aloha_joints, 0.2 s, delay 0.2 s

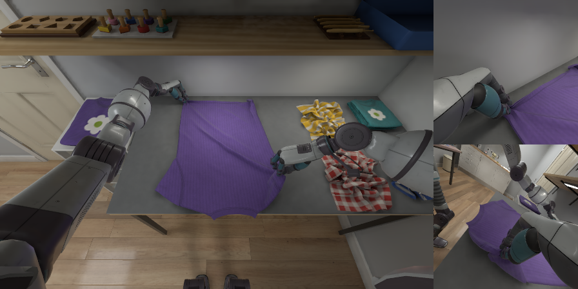R joints 49 76 -58 122 103 -46 -56, 454 -247 897, 1 12 -99, 13 98 12, 0, tips 20 48 154, 30 63 155, 6 64 154. L joints 66 18 -26 39 79 -47 -32, 960 187 827, 7 -49 -87, -92 30 -24, 0, tips 19 -48 154, 31 -61 154, 6 -63 156. Torso joints 524. Base. Head 0 54. Camera 155 0 1488, 58 0 -81, 0 -100 0
[1.149, 0.306, -0.448, 0.687, 1.379, -0.825, -0.566, 0.00, 0.019, -0.048, 0.154, 0.031, -0.061, 0.154, 0.006, -0.063, 0.156, 0.858, 1.322, -1.009, 2.126, 1.798, -0.798, -0.983, 0.00, 0.020, 0.048, 0.154, 0.030, 0.063, 0.155, 0.006, 0.064, 0.154, 0.524, 0.000, 0.000, 0.000, 0.000, 0.948]

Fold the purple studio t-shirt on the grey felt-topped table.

[1.148, 0.305, -0.447, 0.685, 1.380, -0.825, -0.568, 0.00, 0.023, -0.069, 0.147, 0.029, -0.048, 0.149, 0.006, -0.055, 0.152, 0.929, 1.274, -1.042, 2.179, 1.698, -0.820, -0.827, 0.00, 0.026, 0.088, 0.135, 0.028, 0.036, 0.141, 0.007, 0.053, 0.148, 0.524, 0.000, 0.000, 0.000, 0.000, 0.947]
